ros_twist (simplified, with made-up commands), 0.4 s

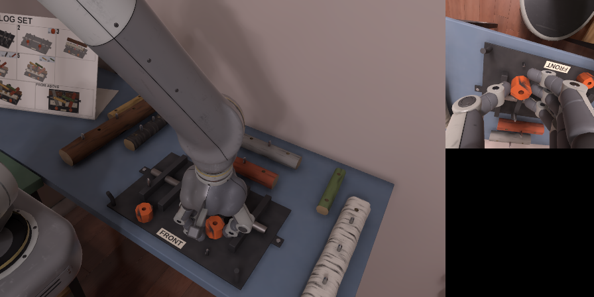R 348 -233 94, 16 6 -99, -19 98 3, 35, tips 0 -28 176, 30 21 177, 0 30 179, -30 21 177. Base. Camera -12 -451 640, 67 39 -64, 53 -85 3

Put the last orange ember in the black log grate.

twist: {linear: {x: -0.039, y: 0.025, z: -0.084}, angular: {x: -0.01, y: 0.01, z: 0.09}}
gripper: {position: 0.020}
thumb: {thumb_x: 0.000, thumb_y: 0.000, thumb_z: 0.000}
index: {index_x: 0.000, index_y: 0.000, index_z: 0.000}
middle: {middle_x: 0.000, middle_y: 0.000, middle_z: 0.000}
ring: {ring_x: 0.000, ring_y: 0.000, ring_z: 0.000}
cmd_vel: {linear: {x: 0.000, y: 0.000}, angular: {z: 0.000}}
